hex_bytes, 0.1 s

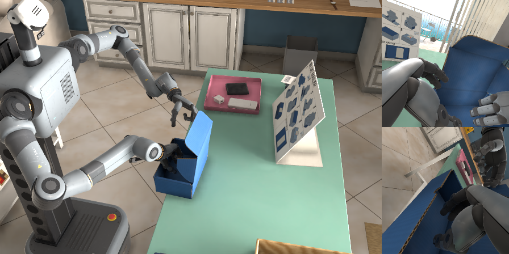R -80 1136 1131, 41 91 -5, 24 -6 97, 37, tips 17 21 123, 26 75 125, 6 75 124, -13 41 66. L -45 1049 1285, -11 54 -84, -98 9 19, 71, tips 17 -4 123, 28 -91 124, 6 -90 124, -13 -40 66. Base. Camera 1985, -1 64 77, 100 2 0

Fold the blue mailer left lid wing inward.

7FC8008038008008008CF800800800800800800800800800800800800800800800800800800450800800800800800800800800800800800800800800800
